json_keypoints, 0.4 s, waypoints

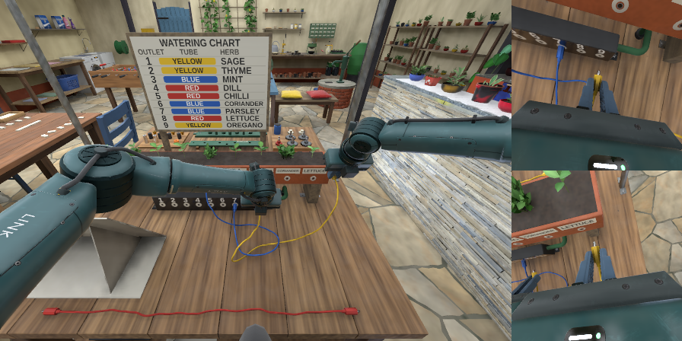R 615 -244 212, 50 -1 -87, 0 -100 1, 13. L 584 -15 101, 50 0 -87, -1 -100 -1, 13. Base. Head 0 35. Camera 117 0 580, 82 0 -58, 0 -100 0
{"right": {"points": [555.1, -243.3, 315.7, 614.9, -227.5, 211.5, 615.0, -260.7, 211.8]}, "left": {"points": [524.7, -15.3, 205.2, 584.3, -31.3, 101.0, 584.5, 1.5, 101.2]}, "base": [0.0, 0.0, 0.000], "head": [-0.002, 0.618]}

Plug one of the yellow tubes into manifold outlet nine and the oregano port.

{"right": {"points": [555.2, -243.3, 315.8, 615.0, -233.9, 211.7, 615.0, -254.1, 211.9]}, "left": {"points": [552.9, -14.9, 155.9, 612.5, -25.2, 51.7, 612.8, -4.9, 51.9]}, "base": [0.0, 0.2, 0.000]}
